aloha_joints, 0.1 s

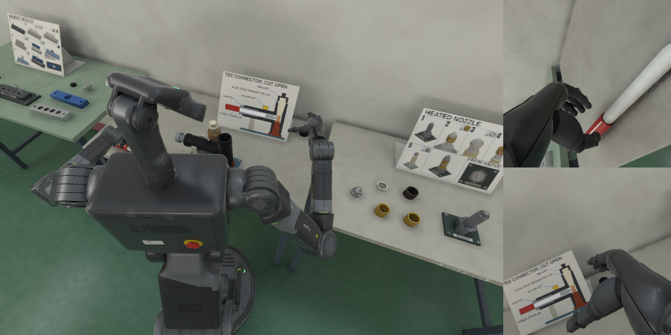R joints -13 37 35 128 48 -54 69, 428 -410 323, 71 54 -45, 65 -75 13, 96, tips 15 -12 123, 21 106 124, 4 106 125, -13 107 122, -28 104 102. L joints 26 49 -36 86 21 -49 3, 540 429 61, 17 49 -85, -94 33 0, 44, tips 15 -18 124, 21 -76 126, 4 -76 125, -13 -77 121, -28 -79 110. Torso joints 382. Base. Camera -331 -190 996, 61 -2 -79, 0 -100 3
[0.460, 0.858, -0.622, 1.498, 0.373, -0.857, 0.046, 0.45, 0.015, -0.018, 0.124, 0.021, -0.076, 0.126, 0.004, -0.076, 0.125, -0.013, -0.077, 0.121, -0.028, -0.079, 0.110, -0.229, 0.650, 0.619, 2.238, 0.833, -0.936, 1.203, 1.00, 0.015, -0.012, 0.123, 0.021, 0.106, 0.124, 0.004, 0.106, 0.125, -0.013, 0.107, 0.122, -0.028, 0.104, 0.102, 0.382, 0.000, 0.000, 0.000]

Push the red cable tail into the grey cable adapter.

[0.467, 0.840, -0.638, 1.410, 0.390, -0.790, 0.004, 0.46, 0.015, -0.017, 0.124, 0.021, -0.076, 0.126, 0.004, -0.077, 0.125, -0.013, -0.076, 0.121, -0.028, -0.079, 0.109, -0.229, 0.650, 0.619, 2.238, 0.833, -0.936, 1.203, 1.00, 0.015, -0.012, 0.123, 0.021, 0.106, 0.124, 0.004, 0.106, 0.125, -0.013, 0.107, 0.122, -0.028, 0.104, 0.102, 0.382, 0.000, 0.000, 0.000]
